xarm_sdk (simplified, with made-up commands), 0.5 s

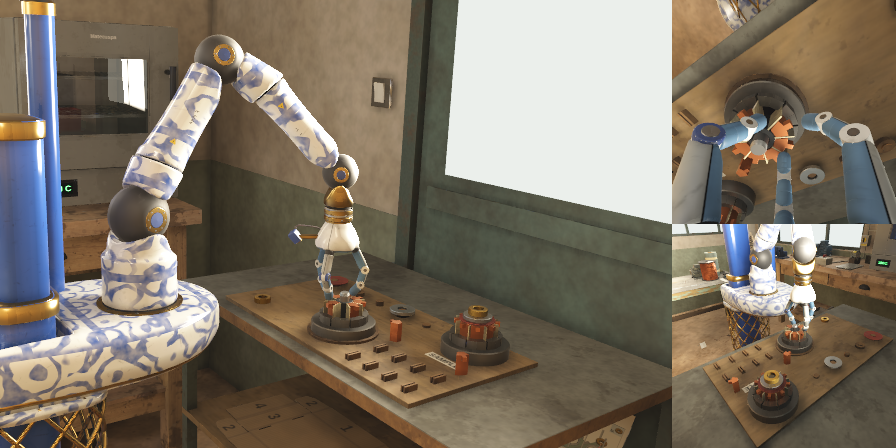R 451 -105 93, 1 0 -100, 87 48 1, 51, tips 0 -31 146, 27 16 147, -33 19 146. Base. Camera -486 -1284 583, 60 76 -23, 79 -61 5
arm.set_servo_cartesian([451.0, -104.6, 93.0, 179.7, 0.2, 119.0])
arm.set_gripper_position(305)
arm.move_thumb(0.0, -31.1, 146.3)
arm.move_index(26.9, 15.6, 146.5)
arm.move_middle(-33.1, 19.1, 146.1)
base.move(0.0, 0.0, 0.0)

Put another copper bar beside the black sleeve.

arm.set_servo_cartesian([469.4, -142.8, 125.0, 179.6, 0.2, 119.7])
arm.set_gripper_position(280)
arm.move_thumb(0.0, -30.7, 146.3)
arm.move_index(26.2, 15.1, 146.7)
arm.move_middle(-27.7, 16.4, 146.1)
base.move(0.2, 0.0, 0.0)
